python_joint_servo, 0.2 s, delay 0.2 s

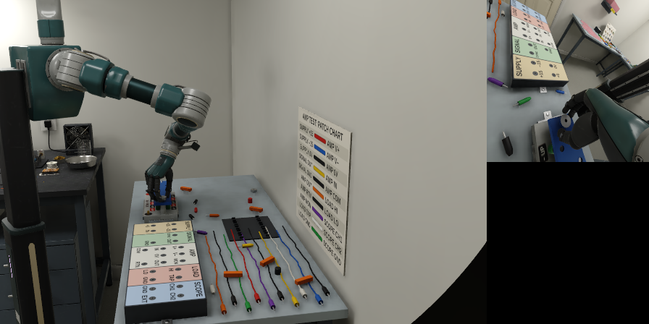R joints 68 41 -106 105 92 -90 -132, 322 -152 90, 1 0 -100, -95 -31 -1, 30, tips 15 24 124, 24 69 125, 6 69 125, -10 40 66, -22 40 59. Torso joints 889. Base. Camera -447 -1554 627, 61 75 -26, 78 -63 -1
arm.servo_j([1.184, 0.717, -1.848, 1.839, 1.614, -1.570, -2.298])
arm.gripper.move(0.030)
arm.move_thumb(0.015, 0.024, 0.124)
arm.move_index(0.024, 0.069, 0.125)
arm.move_middle(0.006, 0.069, 0.125)
arm.move_ring(-0.010, 0.040, 0.066)
arm.move_little(-0.022, 0.040, 0.059)
torso.move(0.889)
base.move(0.000, 0.000, 0.000)

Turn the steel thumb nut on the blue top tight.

arm.servo_j([1.249, 0.607, -1.986, 1.925, 1.419, -1.677, -2.587])
arm.move_index(0.024, 0.068, 0.125)
torso.move(0.890)
